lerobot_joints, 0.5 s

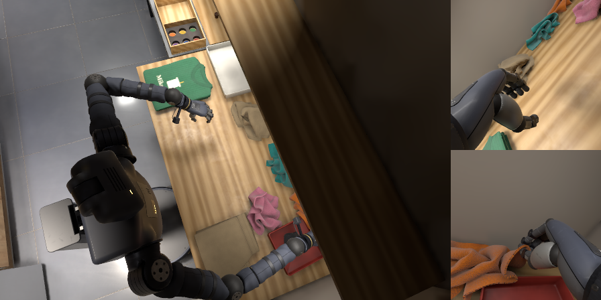R joints 45 32 -41 54 25 -22 49, 770 -346 877, 46 20 -87, 86 -32 38, 0, tips 16 48 121, 23 58 126, 3 53 124, -12 50 122, -27 53 108. L joints -16 72 0 121 63 -43 6, 441 338 923, 8 -4 -100, -90 42 -9, 50, tips 15 -14 124, 21 -79 125, 4 -79 125, -13 -79 122, -28 -81 110. Torso joints 747. Base. Camera 258 -191 2136, 18 27 -95, 92 -38 7
{"right_j1.pos": 44.8, "right_j2.pos": 32.3, "right_j3.pos": -41.4, "right_j4.pos": 53.7, "right_j5.pos": 24.5, "right_j6.pos": -22.1, "right_j7.pos": 48.9, "right_grip.pos": 0, "right_thumb_x.pos": 16.3, "right_thumb_y.pos": 48.3, "right_thumb_z.pos": 121.2, "right_index_x.pos": 23.3, "right_index_y.pos": 57.9, "right_index_z.pos": 126.4, "right_middle_x.pos": 3.4, "right_middle_y.pos": 53.2, "right_middle_z.pos": 124.4, "right_ring_x.pos": -12.3, "right_ring_y.pos": 49.6, "right_ring_z.pos": 122.0, "right_little_x.pos": -26.9, "right_little_y.pos": 53.0, "right_little_z.pos": 108.4, "left_j1.pos": -16.2, "left_j2.pos": 71.6, "left_j3.pos": 0.1, "left_j4.pos": 120.8, "left_j5.pos": 62.6, "left_j6.pos": -43.4, "left_j7.pos": 6.1, "left_grip.pos": 52, "left_thumb_x.pos": 15.3, "left_thumb_y.pos": -14.3, "left_thumb_z.pos": 124.1, "left_index_x.pos": 21.3, "left_index_y.pos": -79.0, "left_index_z.pos": 125.2, "left_middle_x.pos": 4.1, "left_middle_y.pos": -78.9, "left_middle_z.pos": 125.2, "left_ring_x.pos": -12.8, "left_ring_y.pos": -79.1, "left_ring_z.pos": 121.8, "left_little_x.pos": -27.8, "left_little_y.pos": -81.1, "left_little_z.pos": 109.6, "t1.pos": 747.0, "forward.pos": 0.0, "left.pos": 0.0, "turn_left.pos": 0.0}

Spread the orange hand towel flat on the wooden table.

{"right_j1.pos": 45.1, "right_j2.pos": 36.5, "right_j3.pos": -44.2, "right_j4.pos": 69.5, "right_j5.pos": 19.7, "right_j6.pos": -33.4, "right_j7.pos": 49.5, "right_grip.pos": 0, "right_thumb_x.pos": 19.5, "right_thumb_y.pos": 72.6, "right_thumb_z.pos": 107.5, "right_index_x.pos": 19.5, "right_index_y.pos": 35.5, "right_index_z.pos": 116.6, "right_middle_x.pos": 4.4, "right_middle_y.pos": 44.6, "right_middle_z.pos": 120.8, "right_ring_x.pos": -12.3, "right_ring_y.pos": 48.6, "right_ring_z.pos": 122.0, "right_little_x.pos": -27.0, "right_little_y.pos": 53.3, "right_little_z.pos": 108.4, "left_j1.pos": -16.1, "left_j2.pos": 71.7, "left_j3.pos": 0.1, "left_j4.pos": 120.8, "left_j5.pos": 62.6, "left_j6.pos": -43.4, "left_j7.pos": 6.1, "left_grip.pos": 52, "left_thumb_x.pos": 15.5, "left_thumb_y.pos": -14.0, "left_thumb_z.pos": 124.1, "left_index_x.pos": 21.2, "left_index_y.pos": -79.2, "left_index_z.pos": 125.2, "left_middle_x.pos": 4.1, "left_middle_y.pos": -78.9, "left_middle_z.pos": 125.2, "left_ring_x.pos": -12.8, "left_ring_y.pos": -78.4, "left_ring_z.pos": 121.8, "left_little_x.pos": -27.7, "left_little_y.pos": -81.3, "left_little_z.pos": 109.6, "t1.pos": 746.5, "forward.pos": 0.0, "left.pos": 0.0, "turn_left.pos": 0.0}
